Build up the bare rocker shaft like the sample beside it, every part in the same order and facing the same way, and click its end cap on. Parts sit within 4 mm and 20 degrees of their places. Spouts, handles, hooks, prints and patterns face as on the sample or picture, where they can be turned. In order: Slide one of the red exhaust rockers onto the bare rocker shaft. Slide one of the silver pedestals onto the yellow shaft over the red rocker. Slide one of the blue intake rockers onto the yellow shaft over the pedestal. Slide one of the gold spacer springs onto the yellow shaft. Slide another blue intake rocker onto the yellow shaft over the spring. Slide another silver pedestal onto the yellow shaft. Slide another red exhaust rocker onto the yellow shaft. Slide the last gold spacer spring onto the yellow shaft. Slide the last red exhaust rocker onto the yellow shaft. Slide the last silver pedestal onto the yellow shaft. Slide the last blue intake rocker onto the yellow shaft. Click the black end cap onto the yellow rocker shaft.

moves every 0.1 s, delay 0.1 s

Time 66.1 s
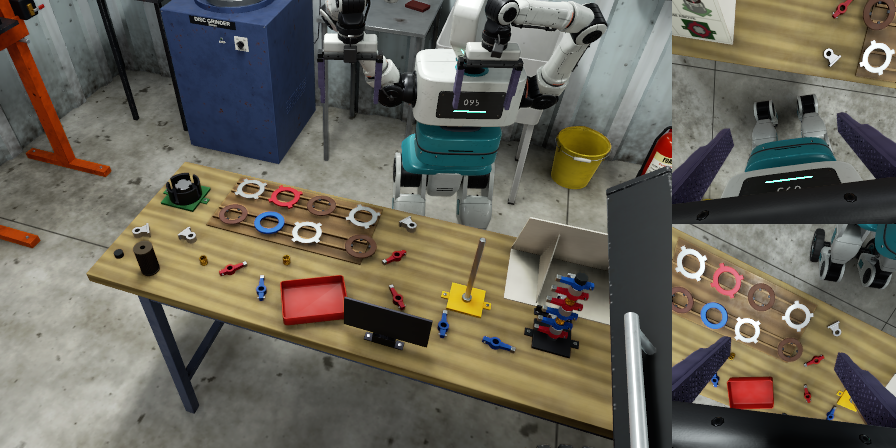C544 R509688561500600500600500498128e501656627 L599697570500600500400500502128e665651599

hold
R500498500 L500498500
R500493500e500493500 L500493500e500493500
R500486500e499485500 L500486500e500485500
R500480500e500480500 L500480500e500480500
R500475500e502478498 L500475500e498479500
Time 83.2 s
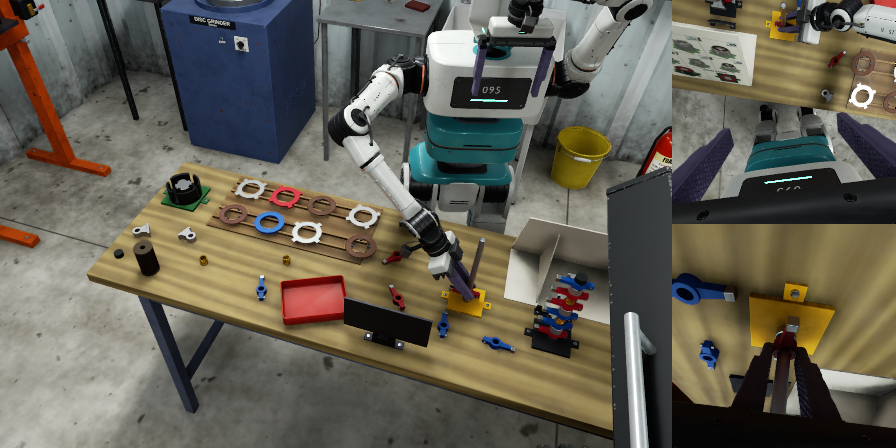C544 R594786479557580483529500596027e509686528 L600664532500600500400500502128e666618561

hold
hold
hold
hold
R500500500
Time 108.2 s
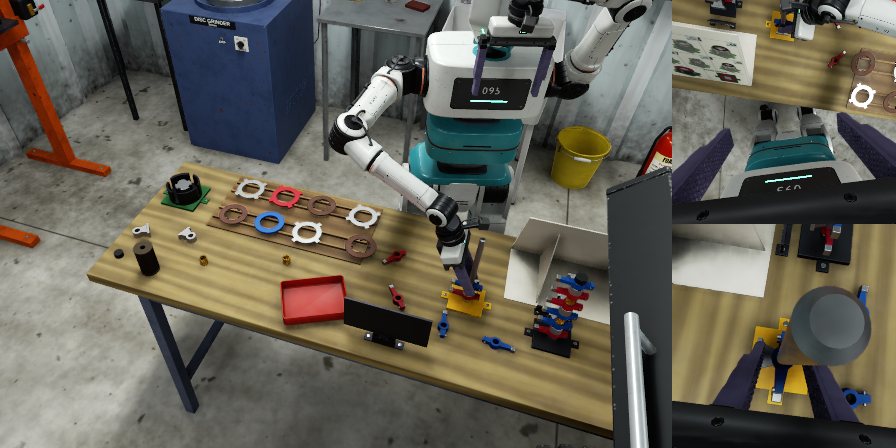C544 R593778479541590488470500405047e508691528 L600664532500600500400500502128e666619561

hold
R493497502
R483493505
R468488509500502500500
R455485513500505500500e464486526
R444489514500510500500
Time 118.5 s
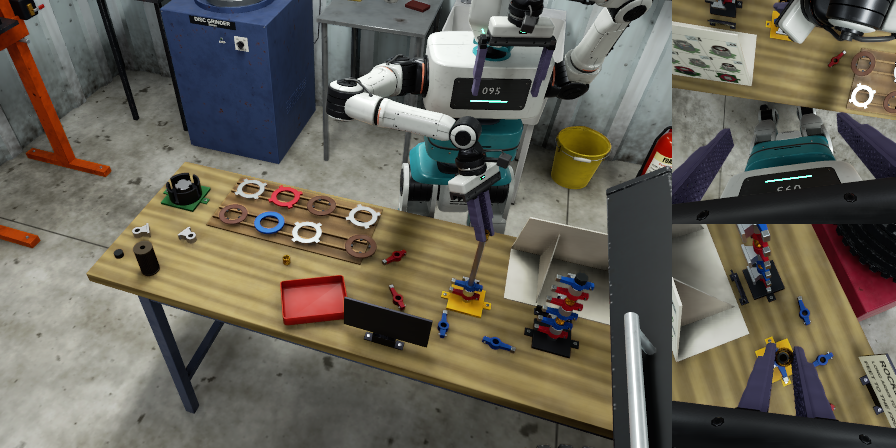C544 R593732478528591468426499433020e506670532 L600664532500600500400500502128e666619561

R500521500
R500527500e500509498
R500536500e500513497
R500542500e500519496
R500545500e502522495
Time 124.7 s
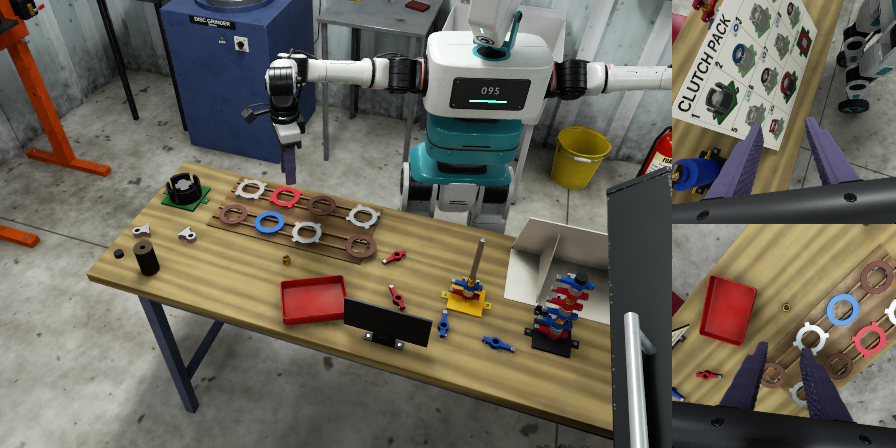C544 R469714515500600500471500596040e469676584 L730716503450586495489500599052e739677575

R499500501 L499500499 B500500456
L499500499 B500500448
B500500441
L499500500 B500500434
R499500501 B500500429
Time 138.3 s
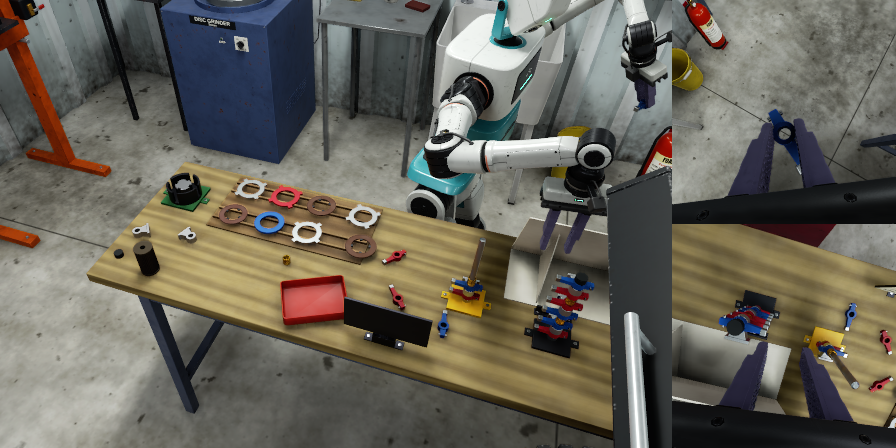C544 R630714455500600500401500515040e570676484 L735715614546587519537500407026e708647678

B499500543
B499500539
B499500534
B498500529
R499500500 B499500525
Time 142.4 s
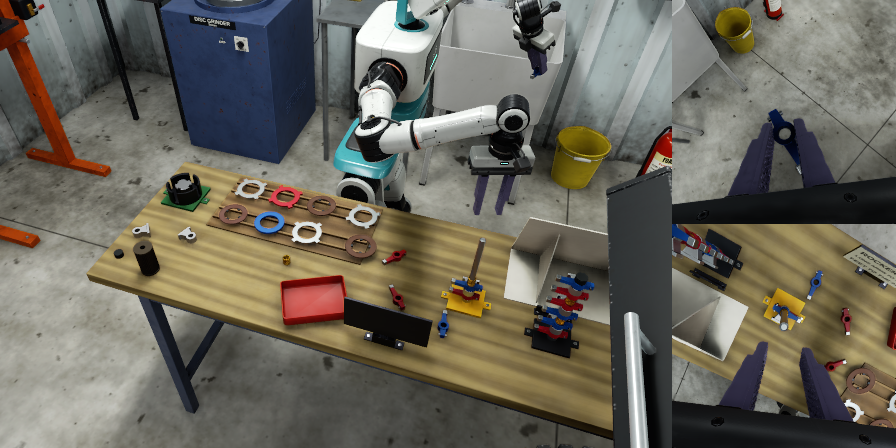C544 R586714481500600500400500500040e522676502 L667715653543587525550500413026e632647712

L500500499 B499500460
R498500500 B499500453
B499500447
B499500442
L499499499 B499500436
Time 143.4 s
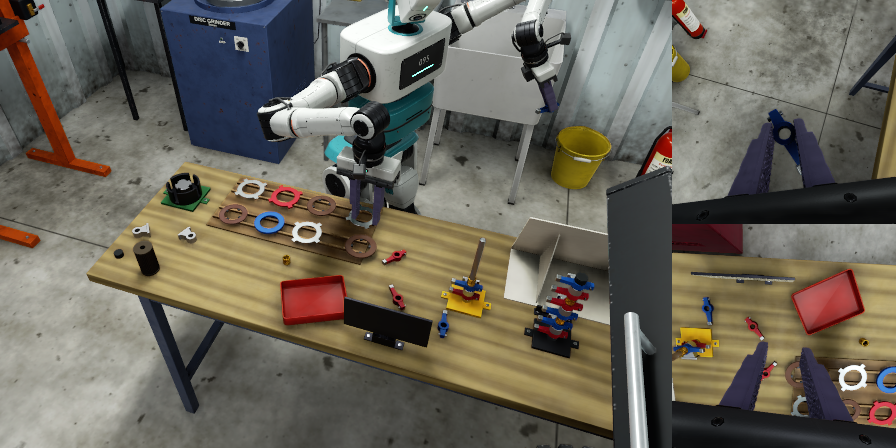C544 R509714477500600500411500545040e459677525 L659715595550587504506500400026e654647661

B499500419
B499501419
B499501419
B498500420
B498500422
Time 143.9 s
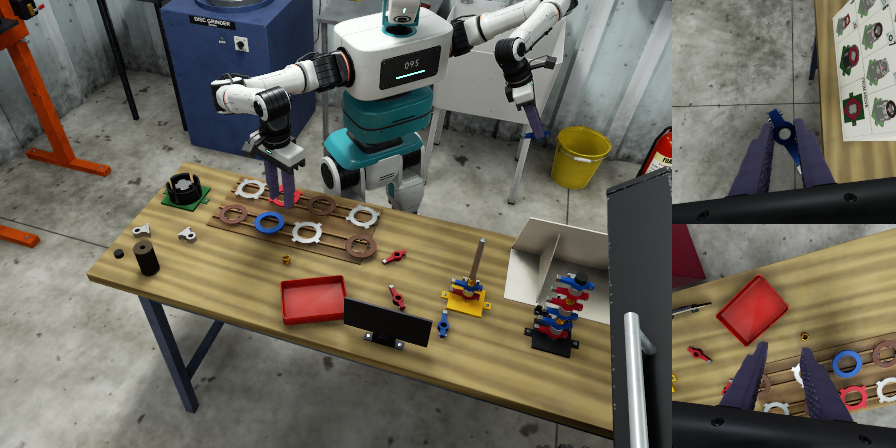C544 R460714494500600500429500570040e427677555 L639715560548587488475500403026e654647624

B499500426
B499500429
B499500434
B499500439
B499500444
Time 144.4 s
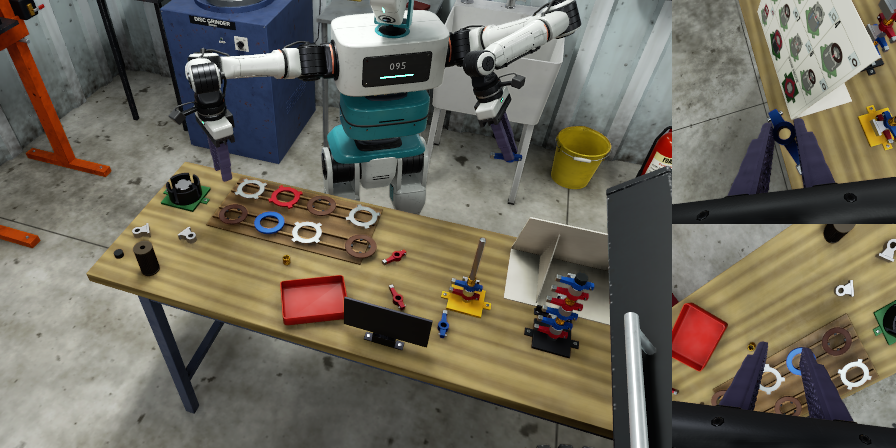C544 R421714523500600499452501588040e408677588 L611715534543587475449500414026e646647594

L501500500 B499500450
B499500457
R501500499 B499500464
B499500471
B500500478
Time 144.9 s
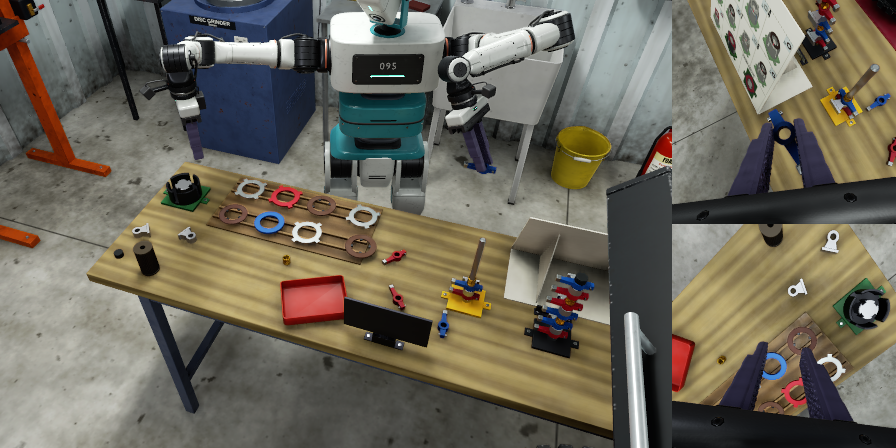C544 R405714541500600500465501594040e401676609 L595715525539587469437500423026e637647578

L501500500 B500500486
R501500499 L501500500
hold
hold
hold
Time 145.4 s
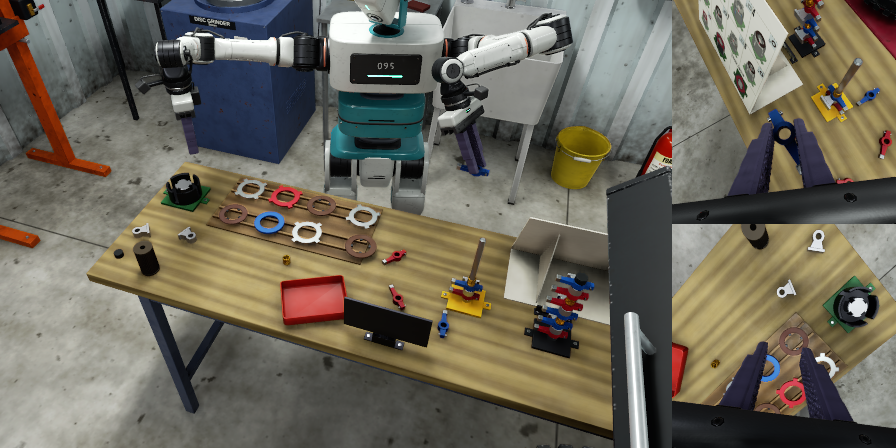C544 R404714542500600500467500594040e401676612 L593715524538587468435500424026e636647576

hold
L500492498
L500486492
L500488475
L500495457
L501508446500499500500
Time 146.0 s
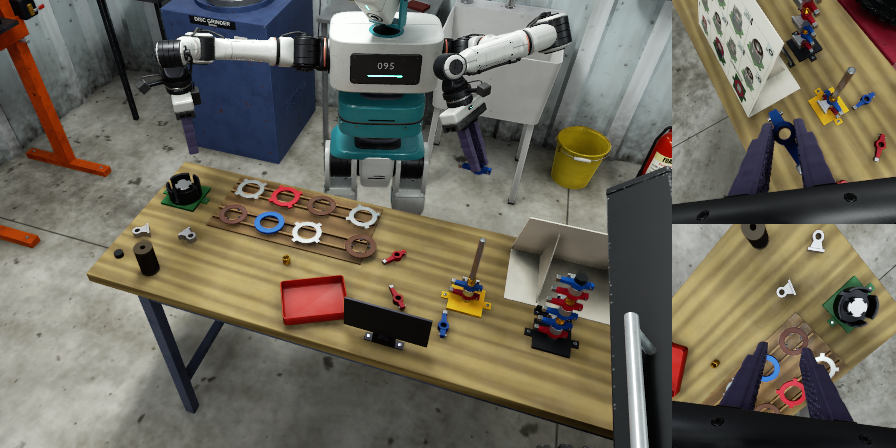C544 R404714543500600500467500594040e401676612 L593711517538587468436500423026e632648573

L501519441
L500524439e473518476
L500524441498500499500e469519477
L500521448e471520480
L500518457498500500500
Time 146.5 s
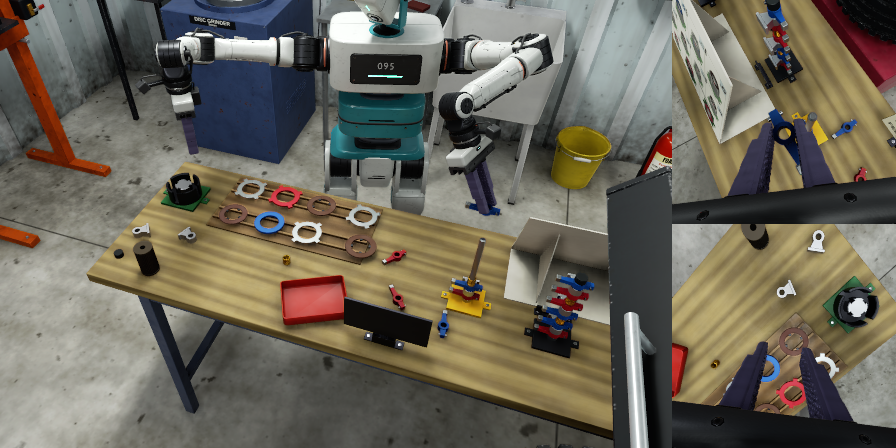C544 R404714542500600500467500594040e401676612 L594722483539587470437501422026e617658560

L501512470
L500507482499500500500
L499502492
L499501498
hold
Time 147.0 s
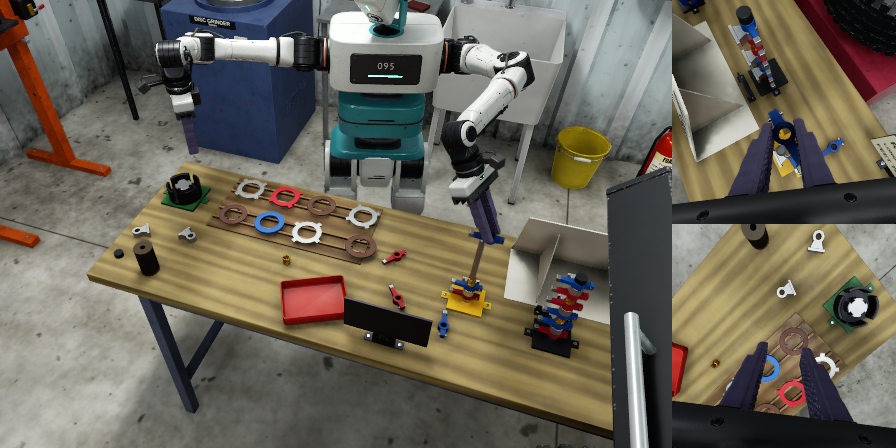C544 R404714543500600500467500594040e401676612 L595726473539587469437500422026e611663556

hold
L499499504
L497499508
L496501509
L496504509
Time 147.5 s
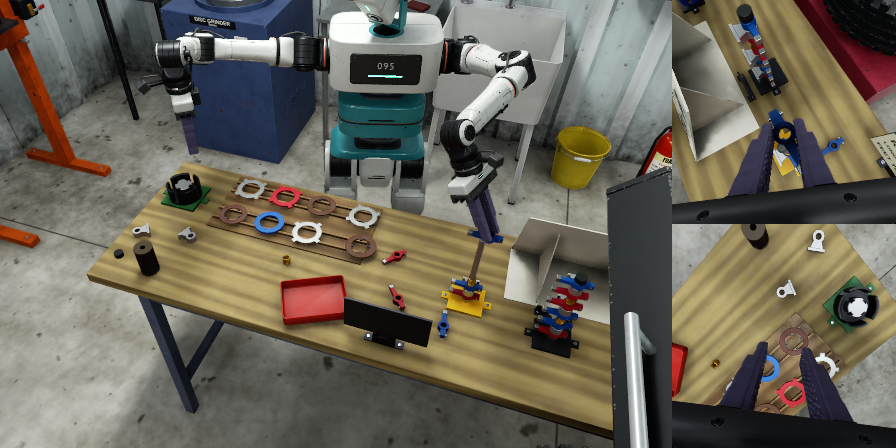C544 R404714543500600500467500594040e401676612 L594726476539586468437500422026e613662557

L498505507
L499506504
L499507502
L500508500
L500509500
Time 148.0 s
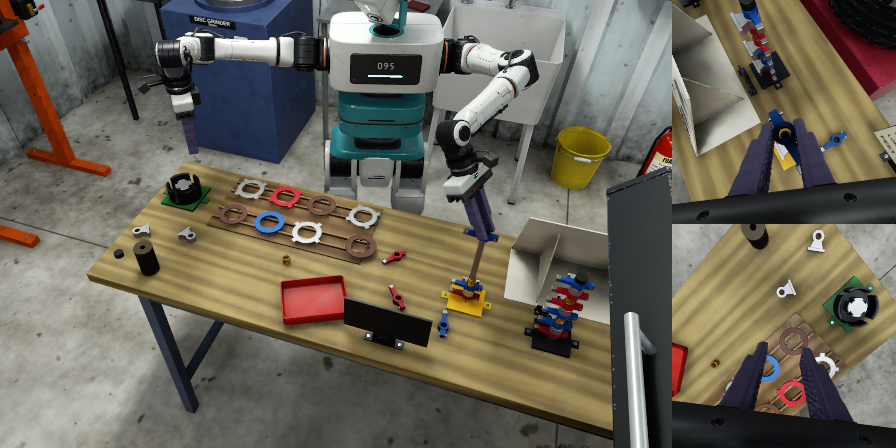C544 R404714543500600500467500594040e401676612 L593729478539587469437500422026e614663557

L500512500
L501519499
L501523500
L501530500
L501537499
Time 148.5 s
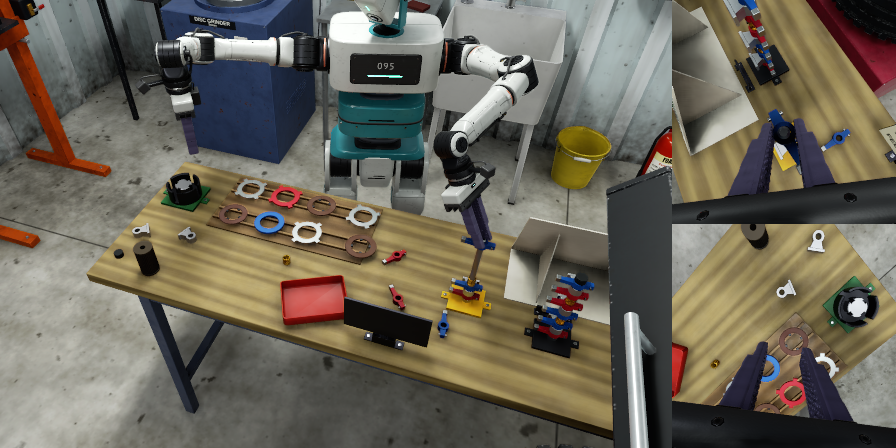C544 R404714543500600500467500594040e401676612 L593739478539587469437500422026e614668555

L501540499
L501539499
L501536499
L501532499
L501524499
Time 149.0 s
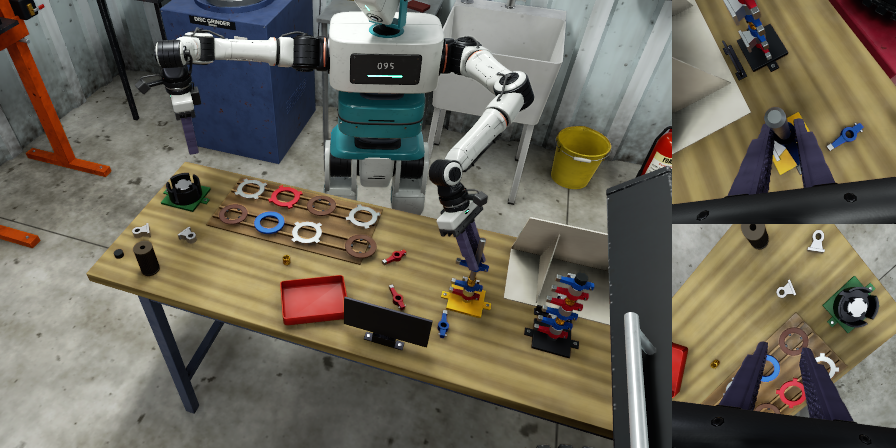C544 R404714543500600500467500594040e401676612 L593760478539587469437500422026e613678553

L501515500
L501508499
L501504499500500500520
hold
hold
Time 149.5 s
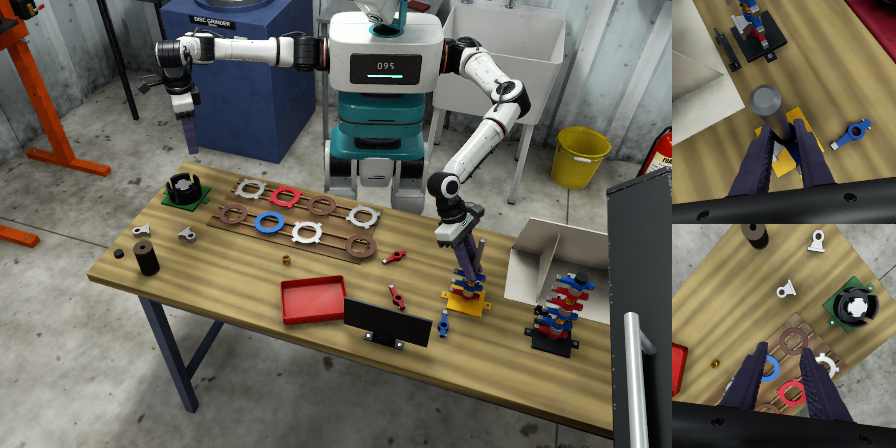C544 R404714543500600500467500594040e401676612 L593766478539587469437500422026e612681552

hold
hold
hold
hold
hold
R496506500500500501516 L497494503
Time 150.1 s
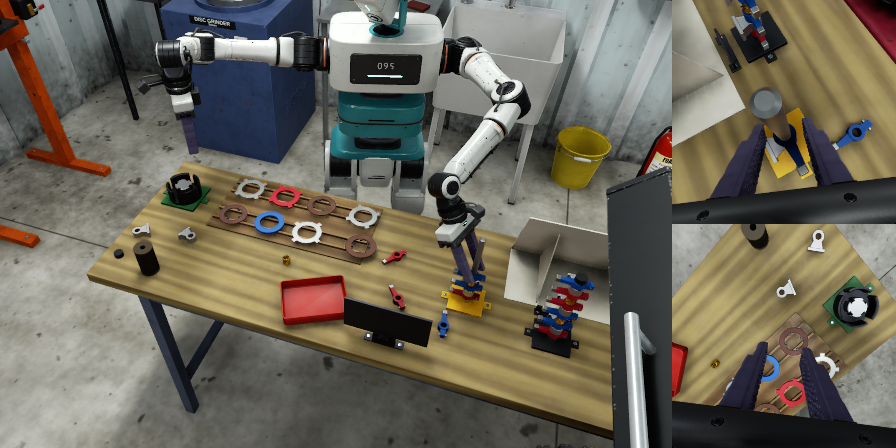C544 R404714543500600500467500594040e401676612 L593767478539587469437500422046e612681552

R490513499 L493485507
R480524499499500502500 L489472513
R472534499498500503500 L487462521501500501500e507471507
R467541498498500504500 L493460534503500504500
R464545498498499505500 L503464545505499505500
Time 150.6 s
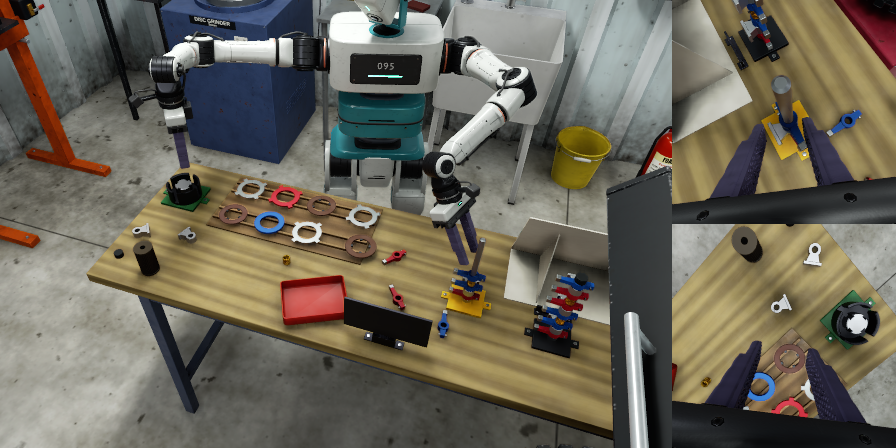C544 R392729542496600498467500594056e399681615 L588751488536588470437499422046e617669556

R464545498498499505500 L513470550507499506500
R464545498498500505500 L519474552507500507500
R463545498498500505500 L524475552507500508500
R463545497498500506500 L528475550508499508500
R463545497498500506500 L531475547508499508500e545497539
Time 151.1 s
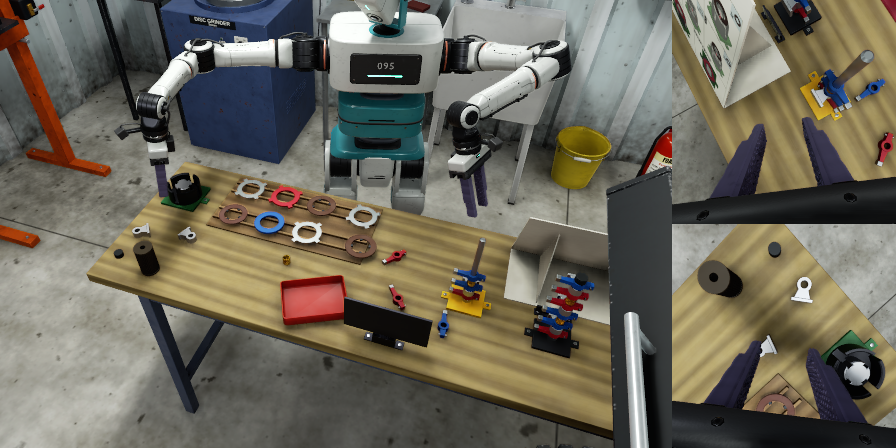C544 R372754540487599495466500594056e399686616 L598735516524595479437499422046e643661573

R463546497498500505500 L534475545508500508500e543501543
R463545497498499505500 L537475543508500507500e540507544
R465543497498499505500 L540475540508500507500e536513544
R469538497498500505500 L542476536508500508500
R474531497498500504500 L543477533508499507500
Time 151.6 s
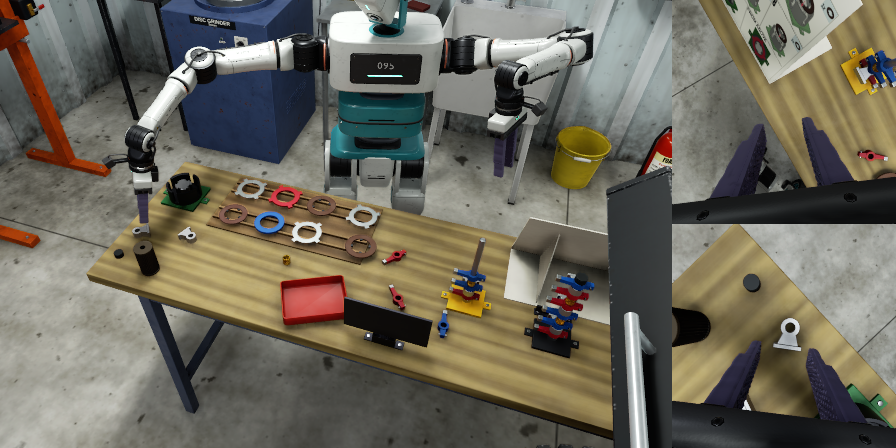C544 R352778539479597493465499594056e401690607 L618721539509599491437499422046e664666598

R483521497498500503500 L540479528507499506500
R490513498 L533483521506500505500
R495506499499500501500 L524489514505500503500
L515493508503500502500
L507497504
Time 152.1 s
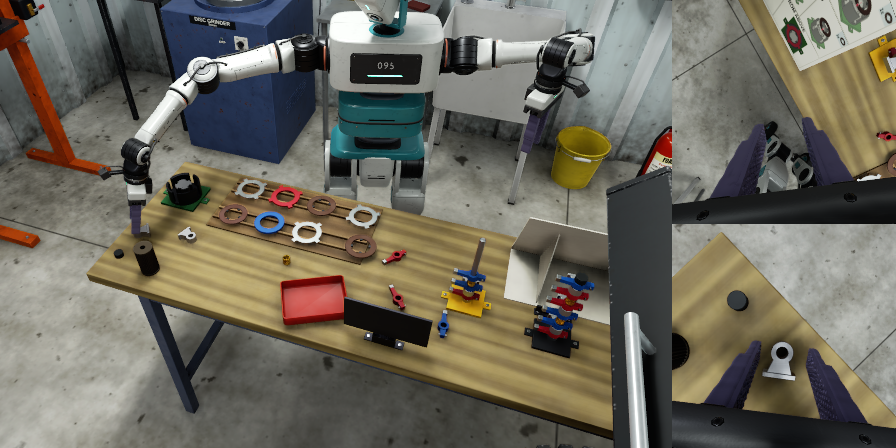C544 R347785538476597491465500594056e403693603 L633713549500600500437499422046e670674609

hold
L500500500
hold
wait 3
R501500499
hold
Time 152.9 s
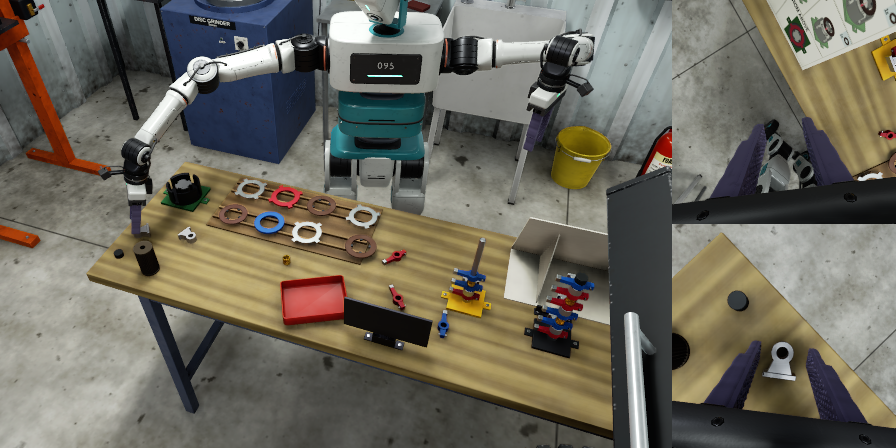C544 R347785538476597491465500594056e403693603 L634713550500600500437500422046e670674609

hold
hold
R499510500
R498520500
R498520500
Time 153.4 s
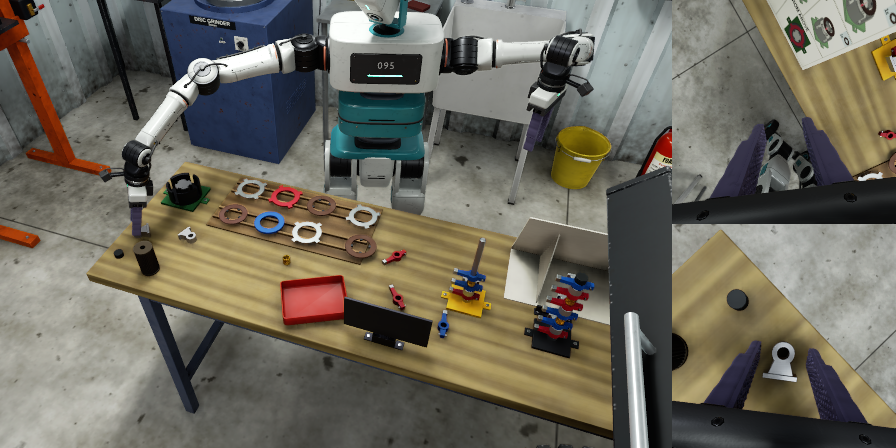C544 R347789538476597491465500594056e404695601 L634713550500600500437500422046e670674609

R499514500500500500460
R500507500500500500460
R500503500500500500460
R500501500500500500460
R500500500500500500467
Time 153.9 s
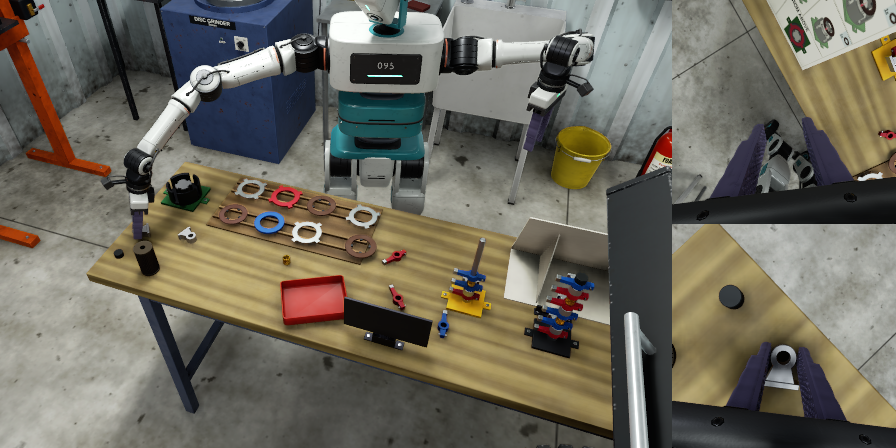C544 R347793538476597491465500594029e405698599 L634713550500600500437500422046e670674609

hold
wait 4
R502492499
R505483498
R514471495e493480513
R524462491500499500500
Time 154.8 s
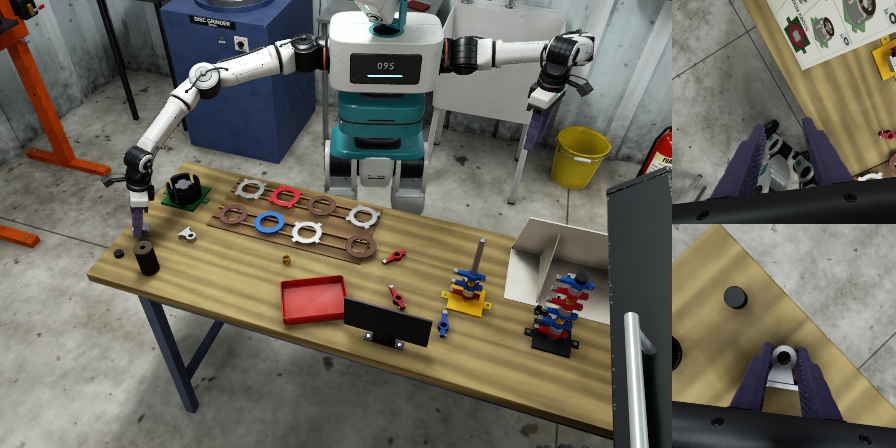C544 R350786537476597491465500594029e403693602 L634713550500600500437500422046e670674609

R536460486
R545464482500499500500
R550467480
R551468480501499499500
R551469480501498499500
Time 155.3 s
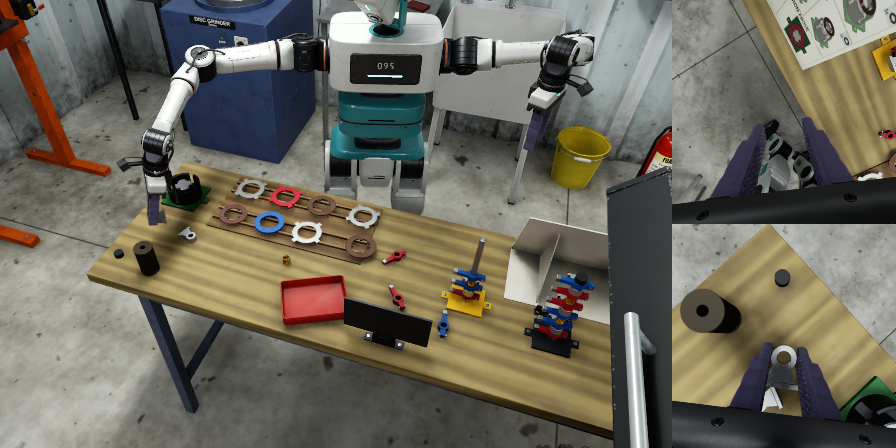C544 R374766528475596490463500593029e401686607 L634713550500600500437500422046e670674609

R551469479
R551469480500499499500e507484482
R551468480500498499500e509482479
R551468480e511485477
R551469480500499500500
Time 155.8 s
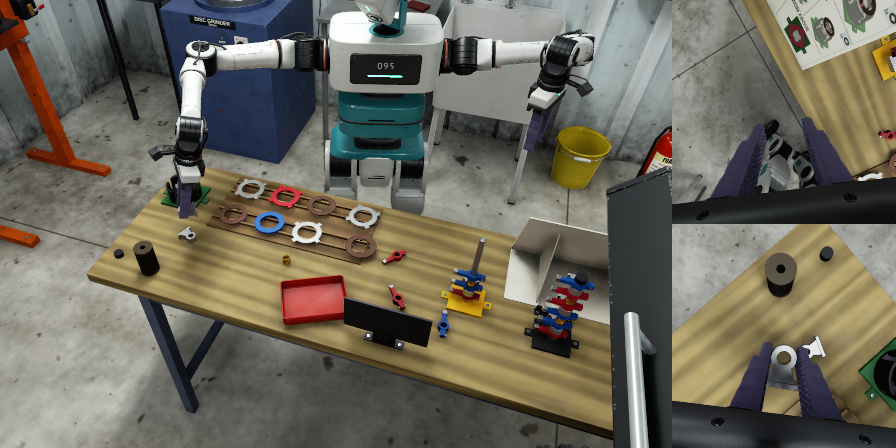C544 R399750518476597490461500592029e405678598 L634713550500600500437500422046e670674609

R550469480500499500500
R551469480500498499500
R551469480
R550468479500499500500
R550468479500499500500e530480470
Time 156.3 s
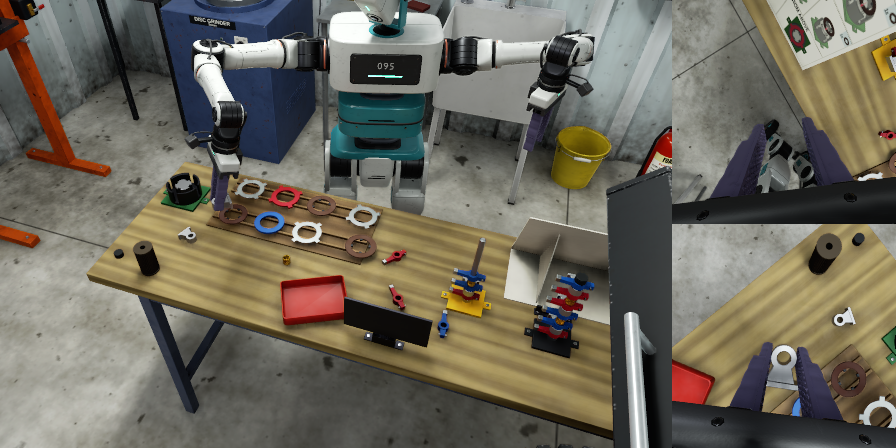C544 R428733508476597489459500591029e417669583 L634713550500600500437500422046e670674609

R549470481500498500500e531481473
R543473483e529484478
R535478486e526488482
R524485490500499499500e519492489
R514491494
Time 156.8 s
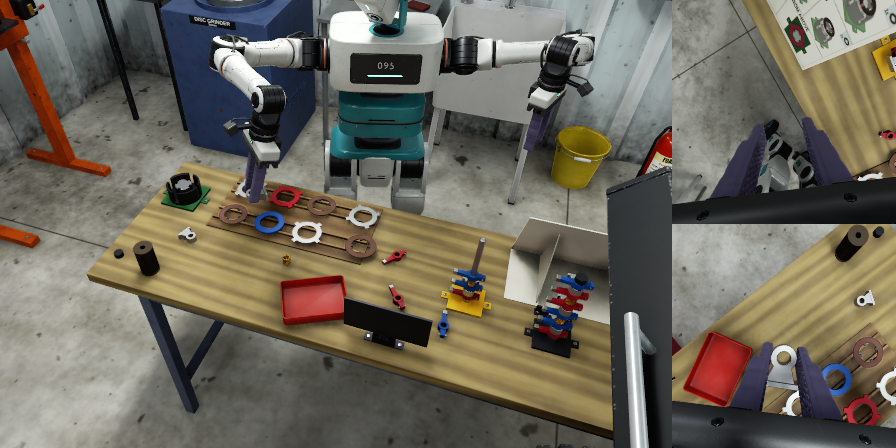C544 R451718499476597489457500590029e432661572 L634713550500600500437500422046e670674609

R506496498
hold
hold
hold
B500500501
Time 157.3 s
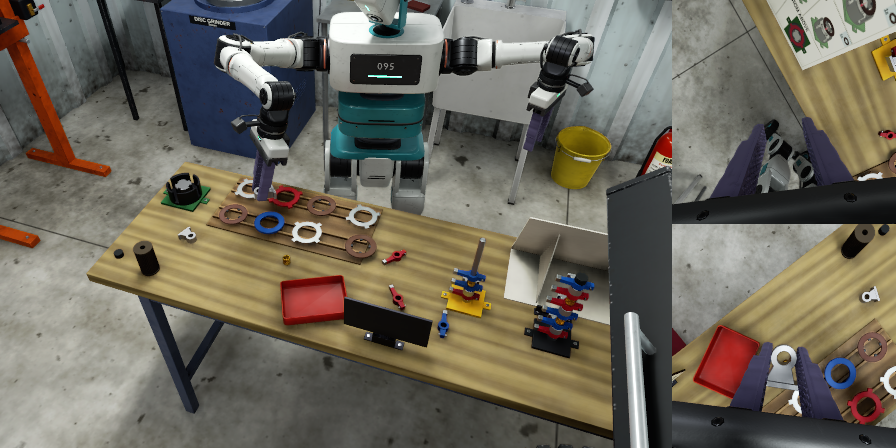C544 R454716498477597489456500590029e433661571 L634713550500600500437500422046e670674609

B500500506
B500500515
B500500527
B500500537
R502499499 L501500501 B500500547
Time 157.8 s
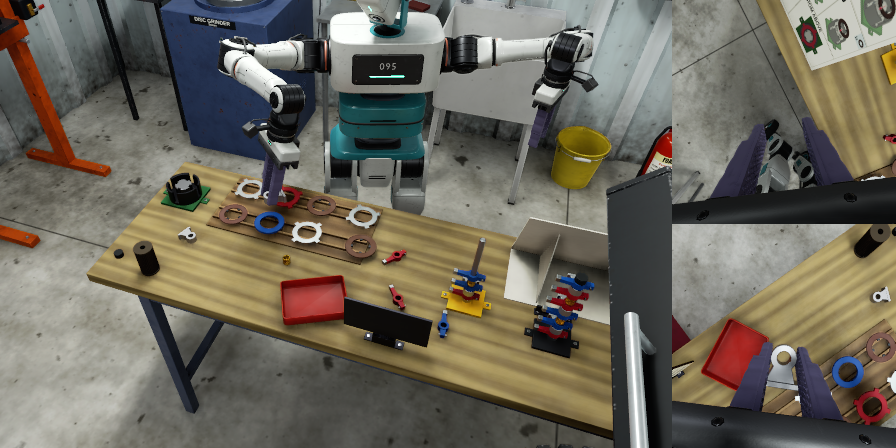C544 R465717492478597487449500586029e439661563 L640713557500600500444500417046e672674620

L501500501 B500500556
R501500500 B500500563
R501500500 B500500568
L500500501 B500500573
B500500576
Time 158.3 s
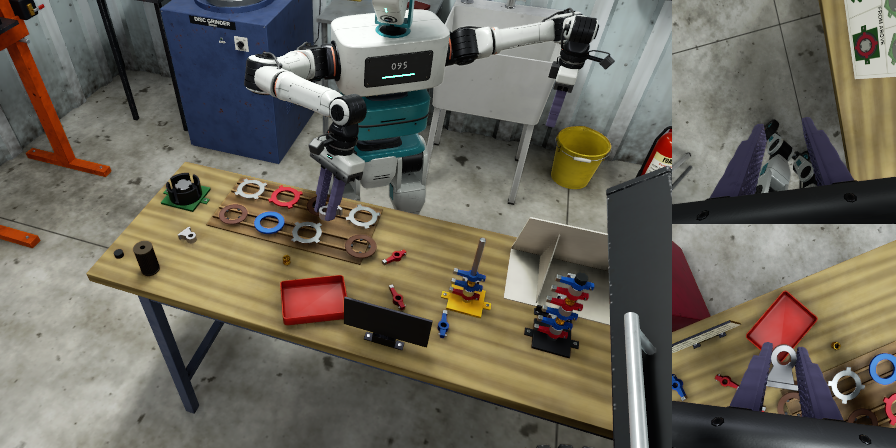C544 R504717479482597482430500571029e462661542 L658713586500600500466500406046e673674654

B500500577
B500500577
B500500575
B500500571
B500500566
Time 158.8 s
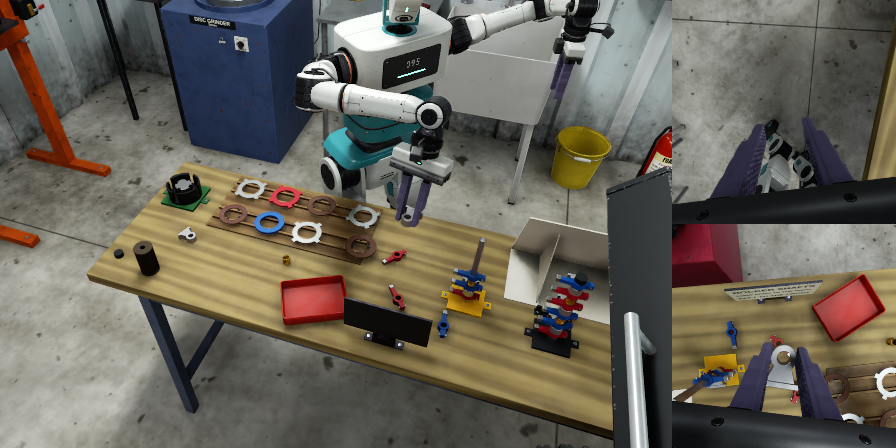C544 R552717477487597478412499548029e494661525 L669713624500600500494500400046e663674693

L500500500 B500500559
B500500551
R499500500 B500500543
L500500499 B500500533
B500500522
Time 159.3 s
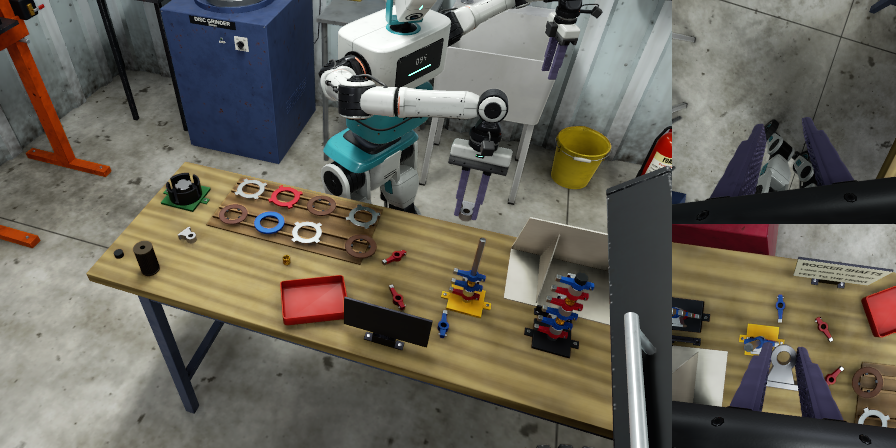C544 R582717483492597476405500531029e516661519 L670713649500600500513500401046e652674716

R499500499 B500500511
R498500499 L500500499
hold
hold
L500500500
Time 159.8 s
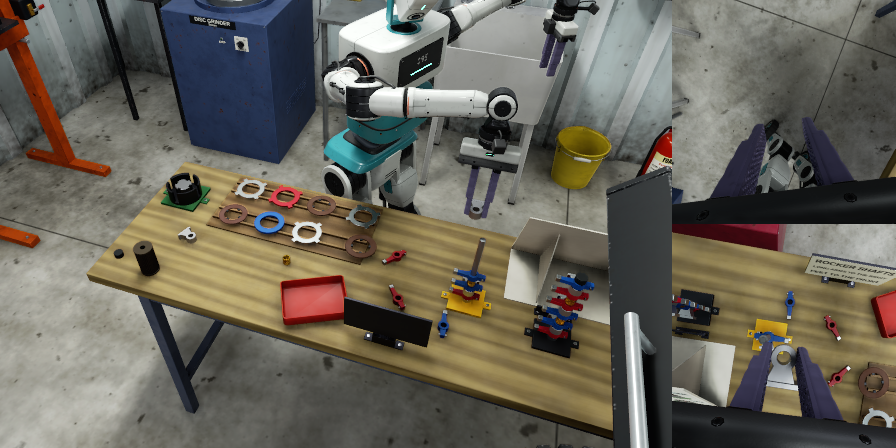C544 R585717484492597476404500529029e517661518 L670713651500600500515500401046e650674718

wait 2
R500499500
R500494500
R500491500
R498500500
R496513499500501500500
